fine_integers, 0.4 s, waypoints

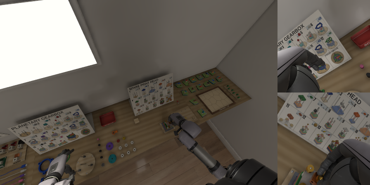R 293 -358 129, 0 1 -100, 98 -19 0, 6, tips 13 37 123, 22 59 125, 5 56 125, -12 43 56, -28 40 51. L 369 320 220, 0 0 -100, -100 0 0, 96, tips 15 12 123, 26 -105 124, 5 -106 125, -16 -106 122, -40 -102 103. Base. Head -28 58. Camera 221 -32 910, 47 -25 -85, -47 -88 0
29338,-35820,12876,-24148,-19994,-60,567,1283,3701,12305,2151,5911,12519,500,5625,12486,-1180,4311,5585,-2772,4007,5119,36941,31965,21995,-22211,22208,2,9600,1503,1198,12309,2592,-10543,12443,500,-10620,12530,-1612,-10633,12169,-3973,-10203,10318,0,0,0,-4879,10125

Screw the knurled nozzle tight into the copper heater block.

29355,-35880,12883,-23911,-20276,-50,0,2083,6602,10905,2057,4169,11818,500,4284,11768,-1171,4320,5588,-2751,4014,5112,36933,31951,21992,-22213,22214,-1,9600,1500,1194,12310,2592,-10540,12445,500,-10616,12531,-1611,-10632,12169,-3972,-10201,10319,18,-11,-8,-4817,10136
